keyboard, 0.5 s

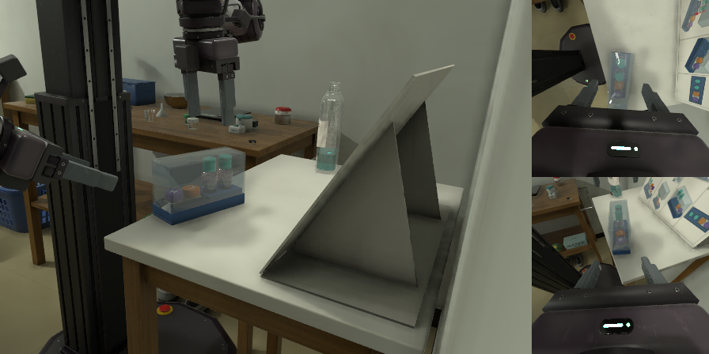R -231 188 550, 61 47 64, 72 0 -69, 74. L -87 121 695, 8 99 9, 71 0 -71, 80. Base. Camera 289, 2 31 95, 100 -5 0

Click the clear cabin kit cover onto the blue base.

esc
